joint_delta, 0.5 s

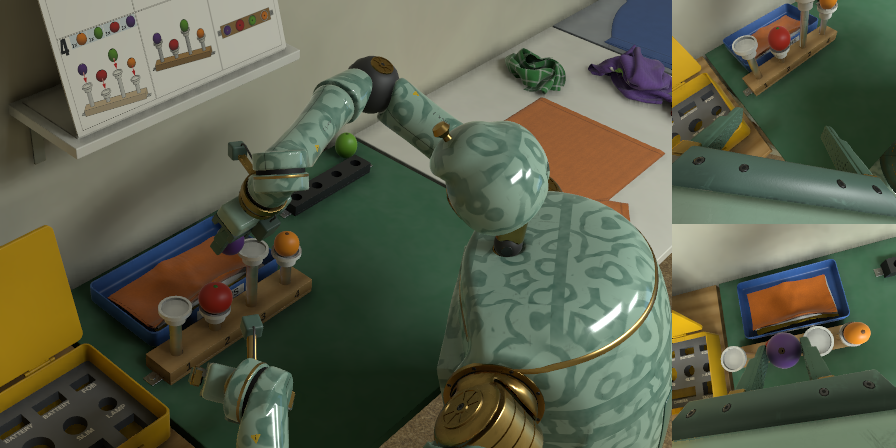R joints 128 24 -96 107 -139 120 67, 556 -111 203, 43 -24 -87, -47 -88 1, 45. L joints 60 55 -39 136 99 -80 7, 469 122 133, 34 -65 -68, -94 -22 -26, 110. Torso joints 185. Base. Camera 172 1055 1172, 15 -78 -60, -97 -24 7

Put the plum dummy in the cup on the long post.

R456341492297491460485496 L500500500500500500499501 B500500500
